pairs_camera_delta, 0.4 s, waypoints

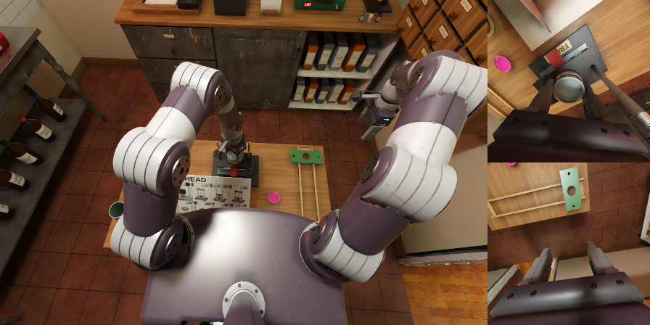R 429 -123 759, 0 46 89, 6 -89 45, 67. L -40 -34 883, 0 45 89, -70 -63 32, 55. Base. Head 3 63. Camera 934, 0 -45 -89

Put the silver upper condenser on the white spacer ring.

R: position x=+0 y=+0 z=+0 | L: position x=+0 y=+0 z=+0 grip=+21 | base forward=+0 left=+0 turn_left=+0.0 | head pan=-0.1 tilt=-0.1
